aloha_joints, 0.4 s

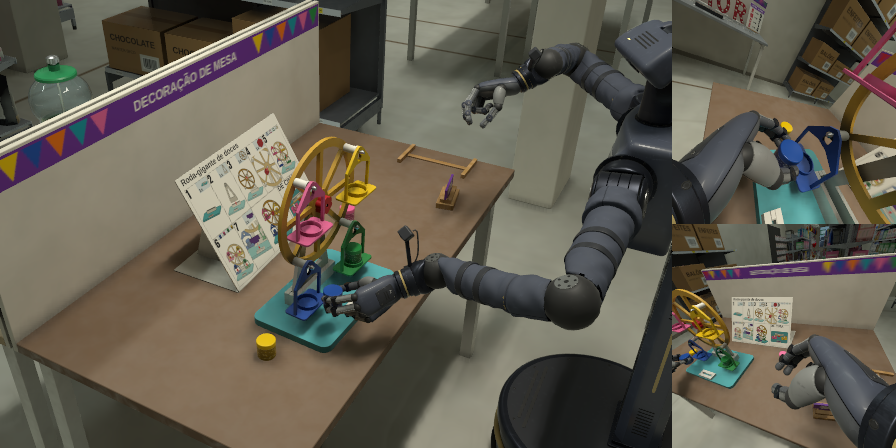R joints 97 46 -70 133 64 -68 109, 444 -9 313, 9 68 -73, 99 -2 10, 20, tips 15 29 124, 24 64 126, 6 64 125, -10 40 66, -21 39 59. L joints -7 85 -14 112 0 -57 172, 549 542 110, 90 -6 -43, -7 -100 0, 35, tips 15 -20 125, 23 -71 125, 6 -70 125, -10 -43 57, -21 -41 52. Torso joints 574. Base. Camera 2 1584 1049, 39 -75 -54, -89 -47 0
[-0.128, 1.487, -0.241, 1.958, 0.004, -0.996, 3.004, 0.37, 0.015, -0.020, 0.125, 0.023, -0.071, 0.125, 0.006, -0.070, 0.125, -0.010, -0.043, 0.057, -0.021, -0.041, 0.052, 1.700, 0.804, -1.229, 2.328, 1.124, -1.183, 1.900, 0.20, 0.015, 0.029, 0.124, 0.024, 0.064, 0.126, 0.006, 0.064, 0.125, -0.010, 0.040, 0.066, -0.021, 0.039, 0.059, 0.574, 0.000, 0.000, 0.000]

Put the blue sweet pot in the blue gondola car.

[-0.025, 1.383, -0.261, 1.913, 0.025, -0.996, 2.857, 0.21, 0.016, -0.029, 0.123, 0.023, -0.066, 0.125, 0.006, -0.066, 0.124, -0.010, -0.043, 0.056, -0.021, -0.042, 0.051, 1.700, 0.803, -1.229, 2.327, 1.124, -1.183, 1.900, 0.21, 0.015, 0.029, 0.125, 0.024, 0.065, 0.126, 0.006, 0.064, 0.125, -0.010, 0.040, 0.066, -0.021, 0.039, 0.059, 0.574, 0.000, 0.000, 0.000]
